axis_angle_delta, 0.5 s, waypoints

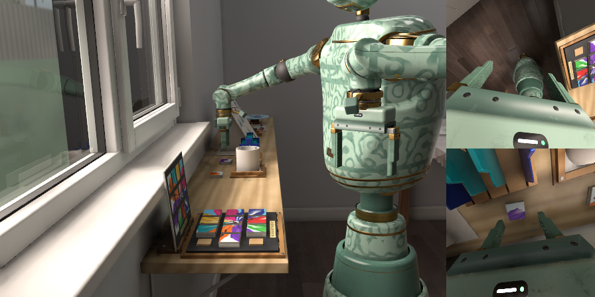R 352 -668 88, 0 2 -100, 32 95 2, 70. L 259 436 240, 0 0 -100, 57 -82 0, 110. Base. Camera 696 1330 480, -16 -97 -20, -98 17 -4

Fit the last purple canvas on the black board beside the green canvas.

right position: -0.1 -1.5 -5.7; rotation: -0.20 0.02 -0.98 3.6
left position: 0.0 0.1 0.0
base: 0.0 0.0 0.0
